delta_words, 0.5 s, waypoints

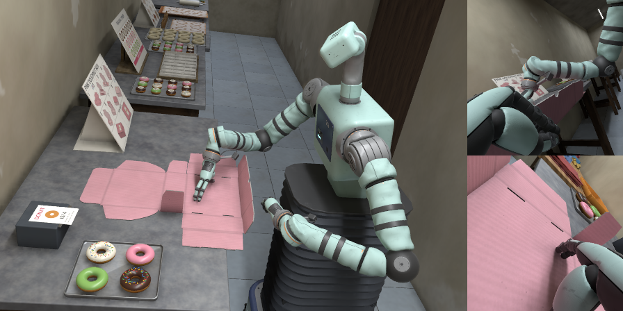R 11 878 1348, -1 100 -1, -33 -1 -94, 81, tips 13 -31 89, 17 110 90, 3 111 90. L 224 825 1207, -1 70 71, 64 55 -54, 0, tips 11 -34 103, 18 -41 105, 3 -41 104. Base. Camera 1676, 6 47 88, 99 -13 0

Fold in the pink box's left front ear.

R right 2 down 12 away 4 tipaway 3 tipright 1t499501501i500501500m503472510 L left 9 up 4 near 27 tipnear 11 cw 9 tipleft 15t501497499i501499500m500500500 B500500500
